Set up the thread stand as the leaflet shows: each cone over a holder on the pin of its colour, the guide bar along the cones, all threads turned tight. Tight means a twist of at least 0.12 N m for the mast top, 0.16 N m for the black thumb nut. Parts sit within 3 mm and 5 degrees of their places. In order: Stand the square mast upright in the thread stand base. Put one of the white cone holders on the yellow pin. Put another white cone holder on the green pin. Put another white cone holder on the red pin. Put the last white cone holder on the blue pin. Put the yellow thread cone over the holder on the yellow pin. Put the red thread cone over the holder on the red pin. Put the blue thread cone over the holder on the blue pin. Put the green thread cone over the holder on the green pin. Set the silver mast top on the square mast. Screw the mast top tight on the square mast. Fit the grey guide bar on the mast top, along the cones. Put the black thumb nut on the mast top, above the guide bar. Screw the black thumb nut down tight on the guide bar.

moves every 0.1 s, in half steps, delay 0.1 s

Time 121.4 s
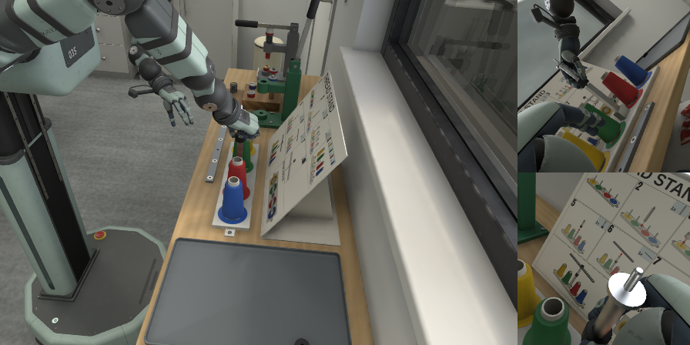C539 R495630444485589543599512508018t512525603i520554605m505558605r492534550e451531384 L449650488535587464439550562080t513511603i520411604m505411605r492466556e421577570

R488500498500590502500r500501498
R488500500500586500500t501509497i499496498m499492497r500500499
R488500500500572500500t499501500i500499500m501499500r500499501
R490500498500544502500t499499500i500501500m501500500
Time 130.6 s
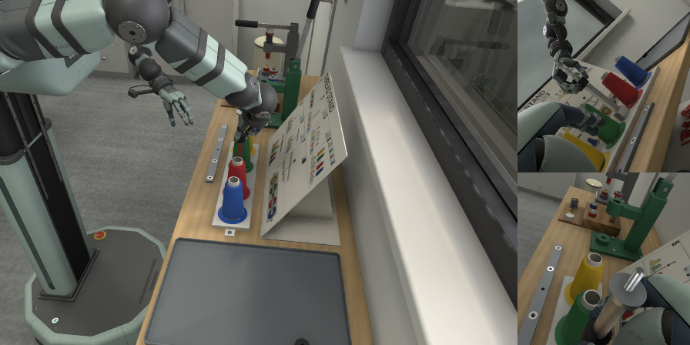C539 R495631444457589516555512582018t512525603i519554604m506557604r492534552e456541386 L449650488535587464439550562080t513511603i520411604m505411605r492466556e421577570

R494498496500608500500i499493499r500500498
R492498496500604500500t504516495m500488496r500500498
R490498496500600500500
R490500498500596502500r500501498
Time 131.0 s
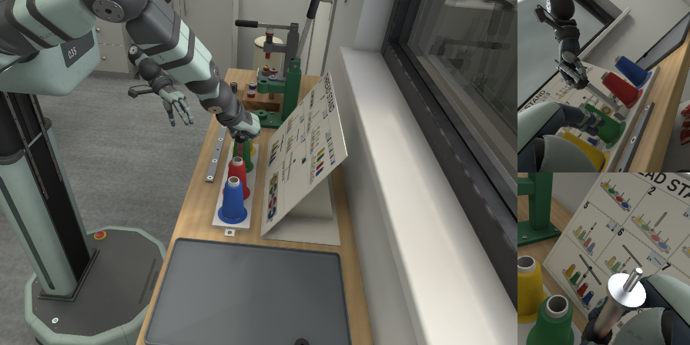C539 R495630444481589542598512518017t512526603i520554605m505557605r492534550e451532382 L449650488535587464439550562080t513511603i520411604m505411605r492466556e421577570

R488502498500592502500
R488500500500590502500t503513496i499494498m499489496
R488500500500578502500t501506499i500497499m500495499
R488500500500562502500t499500500i500499500m500500501r500499501
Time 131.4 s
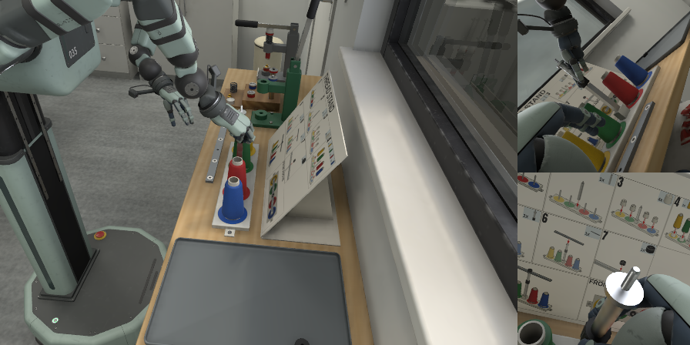C539 R496630444512589545587512452017t513526603i520555605m505558605r492535548e452529399 L449650488535587464439550562080t513511603i520411604m505411605r492466556e421577570

R490500500500540502500t499499500i499500500m500501500
Ri499500500
Rt500499500i499500500m500500499
Rt500497500i500501499m500501499
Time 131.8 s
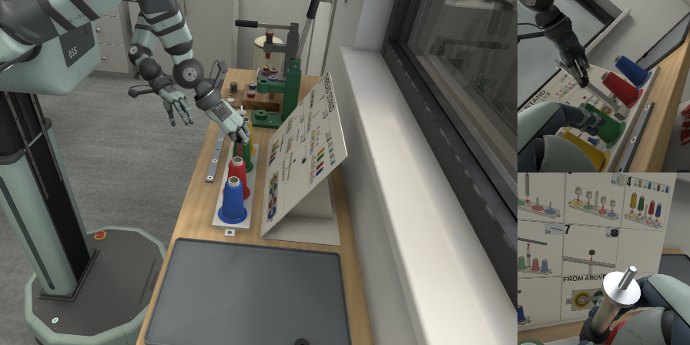C539 R495630444526588539568512428021t512524604i520557606m505560606r492534549e451531410 L449650488535587464439550562080t513511603i520411604m505411605r492466556e422577570

Rt500492500i500505499m500505499r500500501
R496502500t500492500i500507499m500507499r500500504
Ri500507499m500505500r500500505
Rt500496501i500503501m500501501
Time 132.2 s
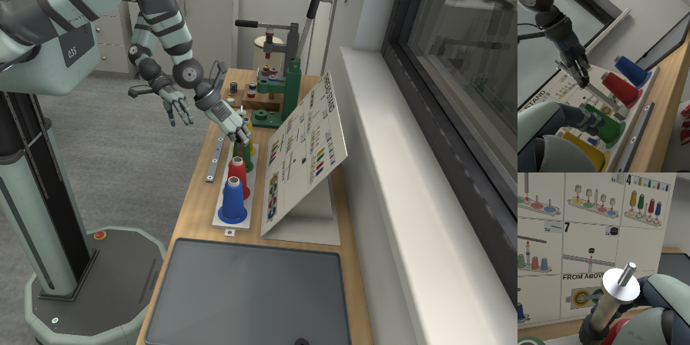C539 R495630444525589539568512428031t512518604i520562605m505564605r492534550e451531410 L449650488535587464439550562080t513511603i520411604m505411605r492466556e422577570

R500500496500482500500i500500501m500498501r500500503
R500500496500460500500
R502498494500438500500
R504498494500424500500
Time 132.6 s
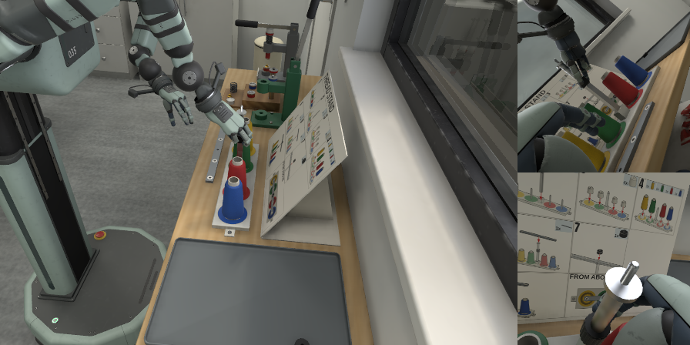C539 R495631444519589542578513438037t512515605i520565606m505565605r492534555e452530405 L449650488535587464439550562080t513511603i520411604m505411605r492466556e422577570

R504496496500416498500
R506496498500410498500
R506496500502404498500
R506496502502398498500
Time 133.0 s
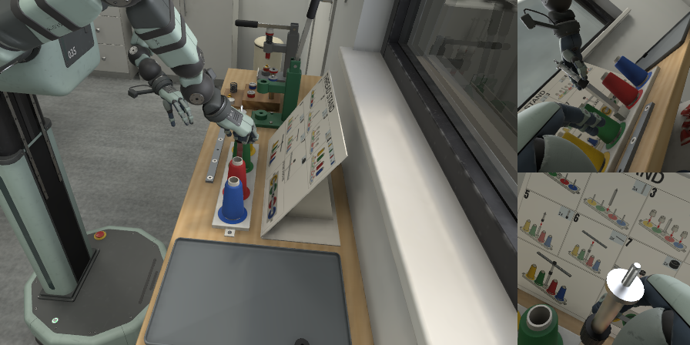C539 R495631443492589544599513493037t512514605i520564606m505564605r492534555e451530386 L449650488535587464439550562080t513511603i520411604m505411605r492466556e422577570

R506498502500392498500
R504498504500390498500
R502500504500390498500t500503500i500497500m500498500
R500500504500392500500t500506500i500494500m500494500
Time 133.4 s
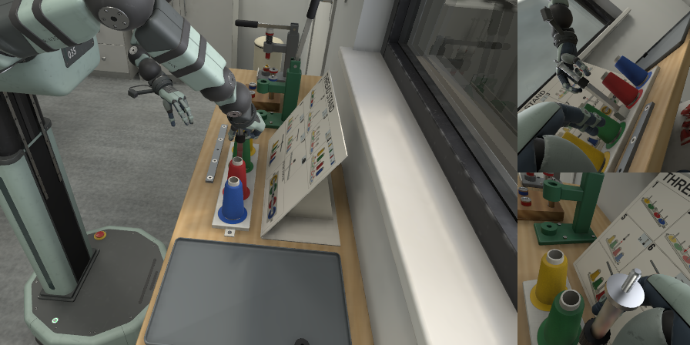C539 R496630444463589526575512565037t512514605i520564606m505564605r492534555e454537383 L449650488535587464439550562080t513511603i520411604m505411605r492466556e421577570

R496500506500396500500t500509500i500491500m500491500
R494498504500414500500t500508500i500494500m500489500
R494498500500442500500i500494500m500494500
R496498498500490500500t500502499i500498499m500499499
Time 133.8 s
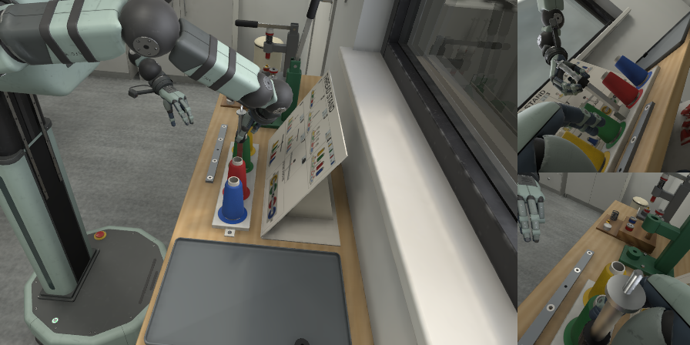C539 R496631444455589494511512599022t513521605i520556606m505556606r492534555e459551395 L449650488535587464439550562080t513511603i520411604m505411605r492466556e421577570

R496498496500536500500t500510497i499496499m500497498r500500499
R496496492500574500500t501519494i499493498m500493497r500500497
R496496492500598500500t502522492i499492497m499491496
R496496492500606502500t503520493m499490495e473440435
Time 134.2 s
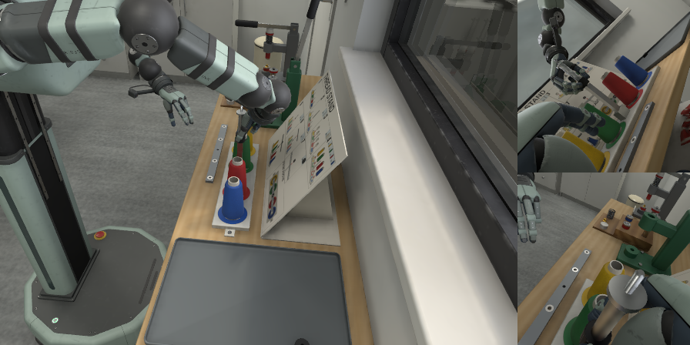C539 R495631444455589502529512595018t512523604i519553605m506556605r492534554e458546392 L449650488535587464439550562080t513511603i520411604m505411605r492466556e421577570

R496496494502608502500t504520493i499491497m499487495r500500498
R494496494500608500500t504519494i499492498r500500498
R492496494500608500500r500500498
R490498494500602500500m500486495r500500498
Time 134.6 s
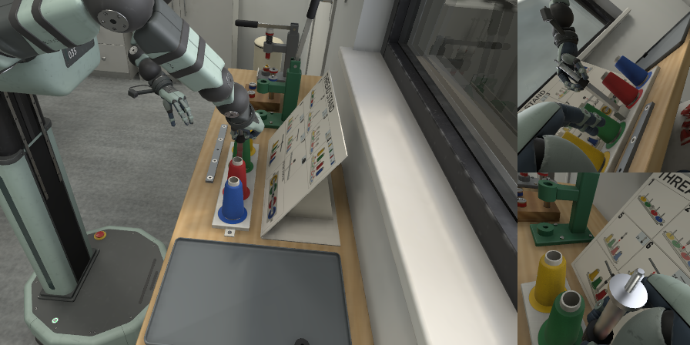C539 R495631444470589535588513545016t511525604i520551604m505557605r492534551e452535381 L449650488535587464439550562080t513511603i520411604m505411605r492466556e421577570

R490498496500596500500
R490500498498592502500t504517494i498491497m499484494r500501498
R488500498500592502500
R488500498500586502500t502511497i498494498m499490497r500500499
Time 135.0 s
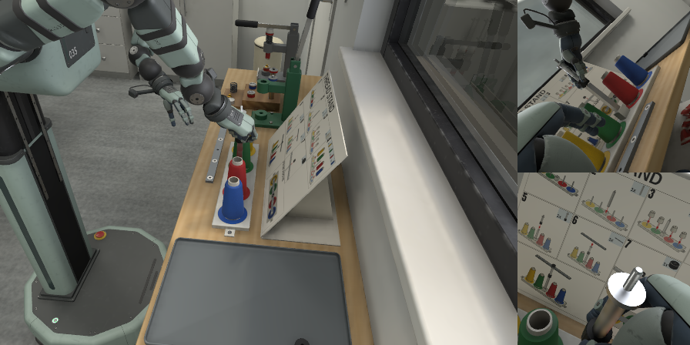C539 R496631444501589546596512475016t512526604i521552605m506558606r492534549e452529391 L449650488535587464439550562080t513511603i520411604m505411605r492466556e421577570

R488500500500572502500t500502500i500499500m501498500r500499501
R488500498500544502500t499500500i500501500m501501500
R490500496500498502500t499500500
R494502494498456502500t499499499i500500499m500500499
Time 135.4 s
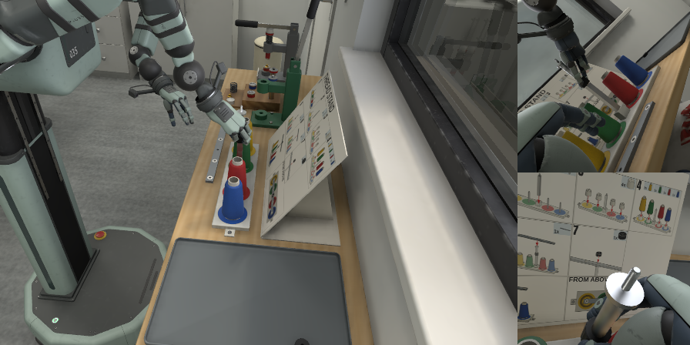C539 R496630444524588540572512432019t512525604i521555606m506560607r492534549e452531408 L449650488535587464439550562080t513511603i520411604m505411605r492466556e422577570

R498502494498430502500m500500499
R502502496500416502500t500495499i499501499m500503499
R504500500500410500500t500492500i499506499m500506499r500500503
R504498502500406498500t501491501i498508500m499507500r500500504
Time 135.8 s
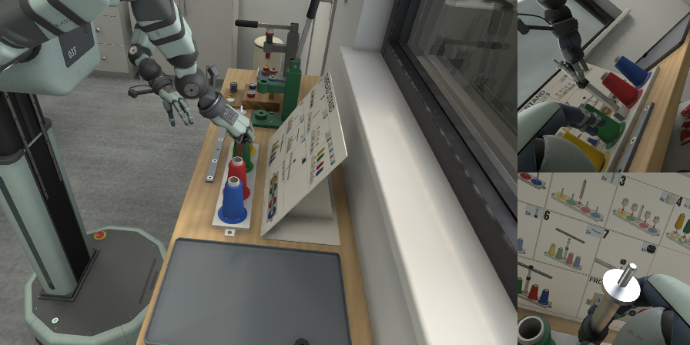C539 R495631443503589545594513468023t512524604i522558605m506561606r492534550e451529392 L449650488535587464439550562080t513511603i520411604m505411605r492466556e422577570

R506498502502400498500i498508500m499503500r500500504
R508498502502394498500i499503500m499499500r500500503
R506498502502390498500r500500502
R504500504500390498500i500498500
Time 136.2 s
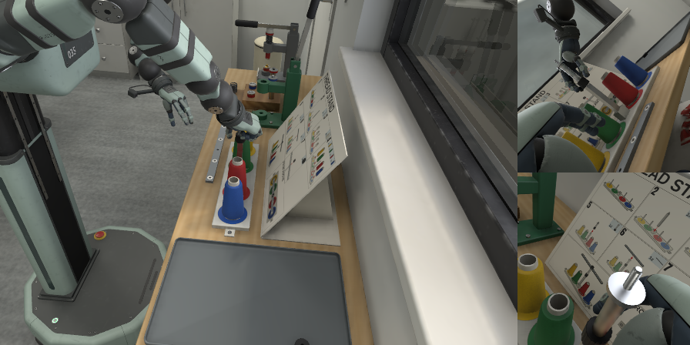C539 R495631444472589536591513539038t512515604i519566605m505566606r492534554e452534381 L448650488535587464439550562080t513511603i520411604m505411605r492466556e421577570

R502500506500390498500t500505500i500497500m500497500r500500501
R498500506500392498500t500509500i500494500m500494500
R496498504500404500500t500511500i500492500m500491500
R494498502500426500500t500504500i500490500m500489500
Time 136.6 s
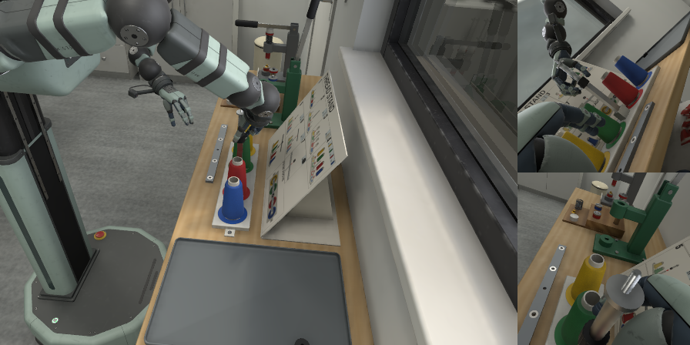C539 R496631444455589505534512593031t513518605i520563605m505563605r492534555e457546390 L449650488535587464439550562080t513511603i520411604m505411605r492466556e421577570

Rt500499500i500496500m500495500
R496498498500514500500i500496500
R498498494500556502500t499506499i500499500m500498499
R498496490500588502500t500515496i500496499m500494498r500500498
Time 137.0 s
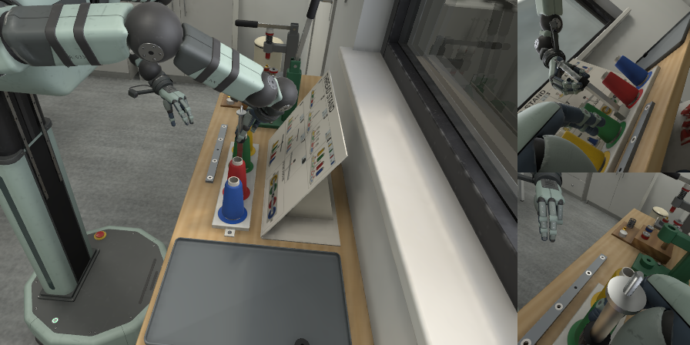C539 R495631444456589493508512599022t513520605i520555605m505555606r492534555e459552396 L449650488535587464439550562080t513511603i520411604m505411605r492466556e421577570

R496496490500604500500t502522493i499493497m500491496
R494498492500608500500t503522493i499492497m500488495r500500497e473444441
R494498494500608500500m499486494
R492496494500608502500i499492498r500500498
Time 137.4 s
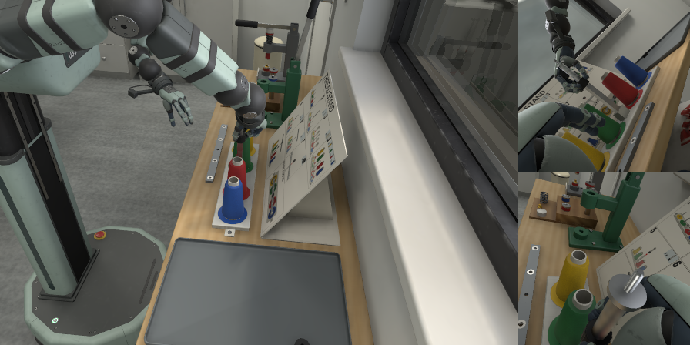C539 R495631444461589524571512569017t512524604i520553604m506556606r492534553e454538383 L449650488535587464439550562080t513511603i520411604m505411605r492466556e421577570

R490498496500604502500r500500498
R490498496500598500500m500485494r500500498
R488500496500594502500
R488500498500592502500t504518494r500500498
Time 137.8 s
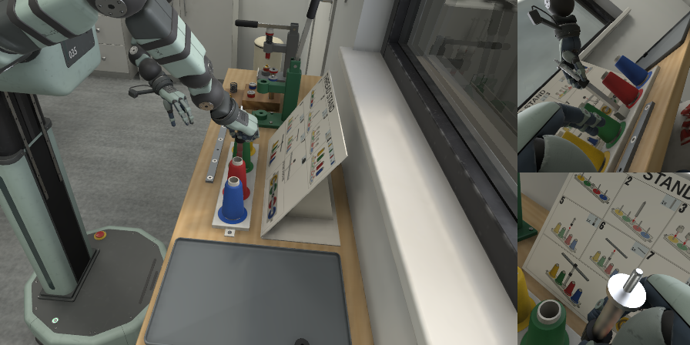C539 R496631444489589545599512500017t512525604i520553605m505557606r492534551e451531384 L449650488535587464439550562080t513511603i520411604m505411605r492466556e421577570

R486500500500590502500t503516495i498492498m499487495
R486500500500578502500t501507498i499497499m499494498r500500499
R488500500500564502500t499500500i500499500m499500500r500500501
R488500500498540502500t499499500i500500499m500501500
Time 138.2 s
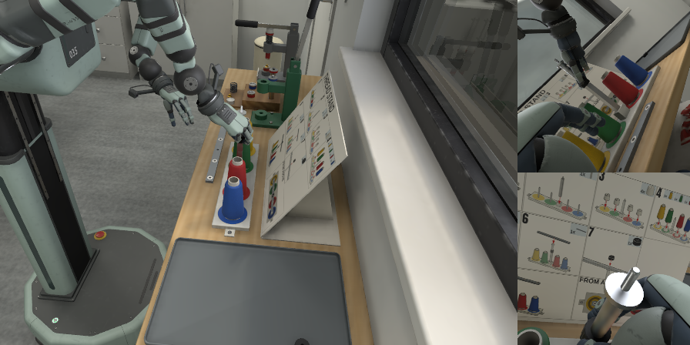C539 R496630444518588543580512441018t513525604i520554605m505557606r492534549e452530404 L449650488535587464439550562080t513511603i520411604m505411605r492466556e421577570

Rt499499500
R494502500500504502500i499500499m500500499
R496502500t500497500i499500500m500501500
Rt500494500i499504500m500505499r500500501
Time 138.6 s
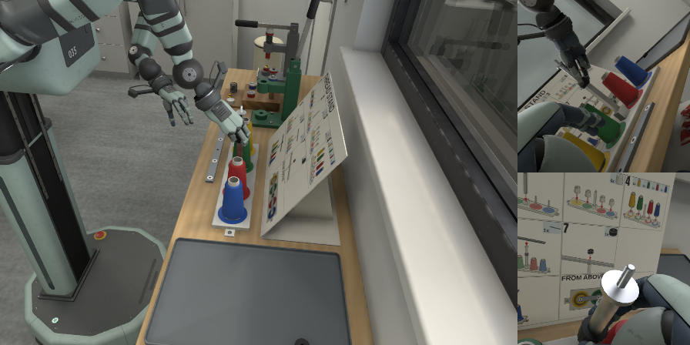C539 R495630443526589538568512428022t513524604i521557605m505560606r492534550e451531410 L448650488535587464439550562080t513511603i520411604m505411605r492466556e422577570

Rt500491500i499507500m500506499r500500503
Ri499508499m500504499r500500504
Ri500505500m500501500r500500504
R498500498500492500500i500501500
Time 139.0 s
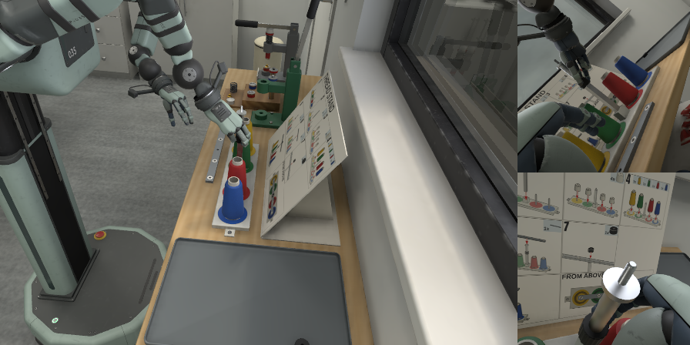C539 R495630444525589538568512427035t512516604i519563605m505565605r492534553e451531410 L448650488535587464439550562080t513511603i520411604m505411605r492466556e422577570

R500500496500470500500
R502498494500448500500
R502498494500430500500
R504498496502420500500
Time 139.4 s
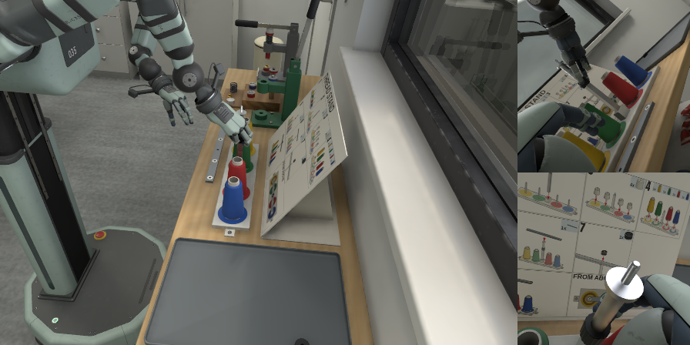C539 R495631444516589542581512443037t512515604i519565605m505564605r492534555e452530403 L449650488535587464439550562080t513511603i520411604m505411605r492466556e422577570

R506496496502412498500
R506496498500406496500
R504496502500402498500
R504498504500396500500
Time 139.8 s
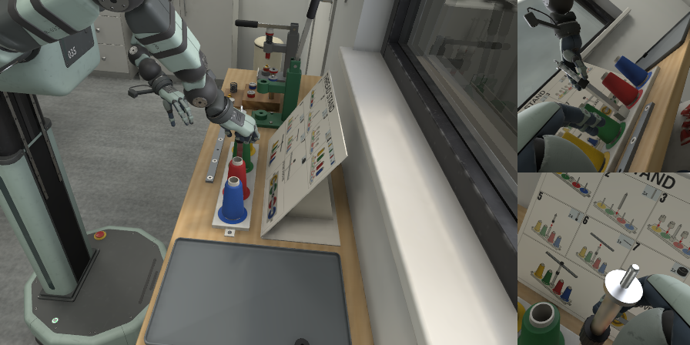C539 R495631443488589544599512502037t512515604i519565605m505564605r492534555e451531384 L449650488535587464439550562080t513511603i520411604m505411605r492466556e422577570

R506498504500392498500
R504500504502390498500
R500500504502392500500t500504500i500497500m500496500
R498500504500392500500t500507500i500494500m500493500
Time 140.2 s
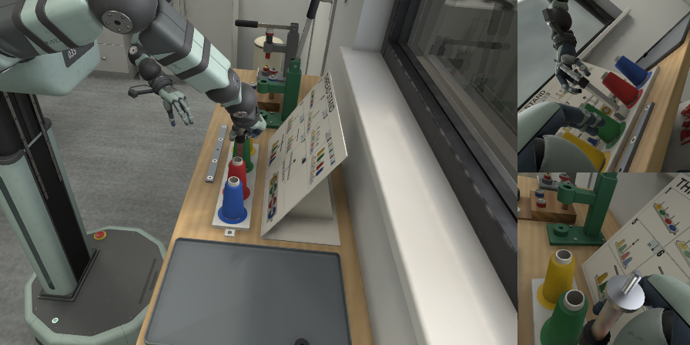C539 R496631444461589522568512572037t512515604i519565605m505564605r492534555e454539384 L449650488535587464439550562080t513511603i520411604m505411605r492466556e421577570

R496498504500404498500t500510500i500491500m500490500
R494498502500424498500t500510500i500490500m500494500
Rt500499500i500495500m500494500
R496498498500514500500i500495500m500499500
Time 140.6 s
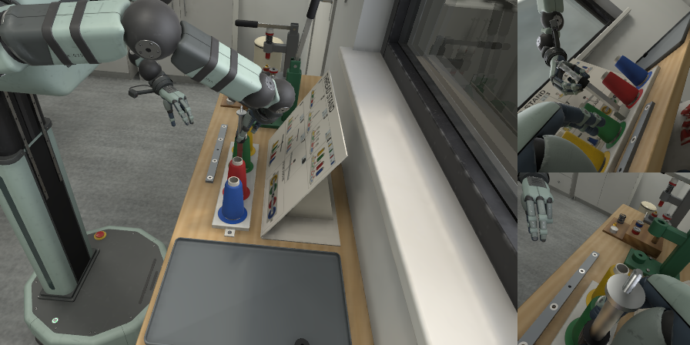C539 R496631444456589492506512599022t513522605i519556605m505556606r492534555e459552396 L449650488535587464439550562080t513511603i520411604m505411605r492466556e421577570

R496498496500556502500t500508498i500498499m500496498
R496496492500588502500t501518495i499495498m500493497r500500498
R496496490500604502500e475434433
R494496492500608500500t502514496m500491497r500500497e473446437
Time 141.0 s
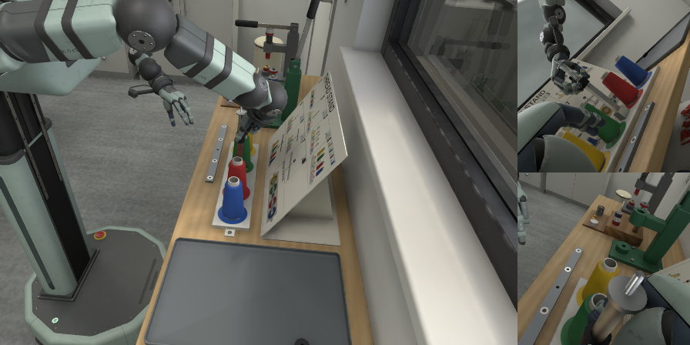C539 R495631444455589507538512592018t512522604i519552605m505555605r492534555e457545390 L449650488535587464439550562080t513511603i520411604m505411605r492466556e421577570

R494496494500608500500t502514496i500494498m499488495e475454457
R492498494500608500500t503516496i499493498m499487495r500500498
R492498494500604502500t504518494i499491497m499486494r500500498
R490498494500598502500t504518494m499485494r500500498
